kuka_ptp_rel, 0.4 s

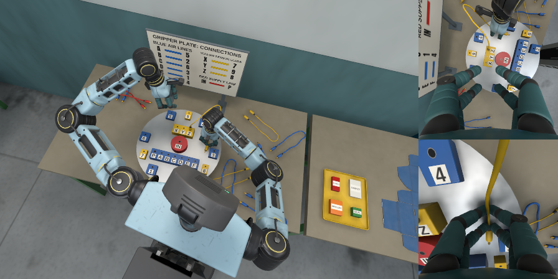R joints 66 -5 -75 69 62 -97 157, 448 93 891, 0 0 -100, 5 -100 0, 0, tips 19 -5 132, 19 6 132, -19 10 131, -19 -7 131. L joints 100 70 -69 111 110 -102 67, 423 267 1155, 12 -23 -97, -93 -36 -3, 23, tips 19 20 131, 19 -19 131, -19 -20 131, -19 19 131. Torso joints 705. Base. Camera -13 -27 1939, 41 11 -91, 39 -92 7

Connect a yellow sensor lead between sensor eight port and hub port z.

R: PTP_REL {A1 0.86, A2 -4.41, A3 0.97, A4 -7.86, A5 -1.03, A6 1.37, A7 2.87}
L: PTP_REL {A1 0.02, A2 -0.12, A3 -0.01, A4 -0.06, A5 -0.02, A6 -0.03, A7 0.06}
L: GRIP(23.0)
